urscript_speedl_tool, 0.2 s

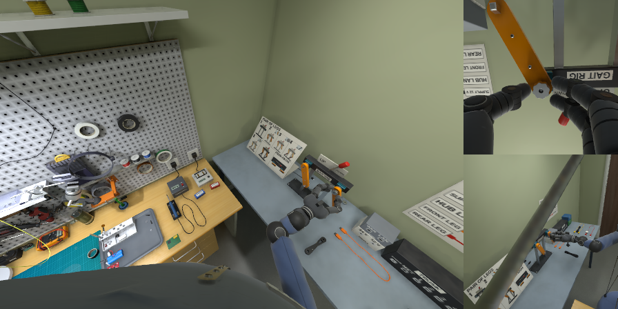R 493 684 380, 86 5 51, -50 -12 86, 29, tips 0 -27 176, 15 25 178, -15 26 178. Base. Camera 959, 0 73 69, 100 0 0

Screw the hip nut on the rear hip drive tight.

speedl(in_tool([-0.004, 0.006, 0.001, -0.03, -0.01, -1.77]), a=5)
rq_move(206)
set_thumb([0.000, 0.000, 0.000])
set_index([0.000, 0.000, 0.000])
set_middle([0.000, 0.000, 0.000])
set_base([0.000, 0.000, 0.00])
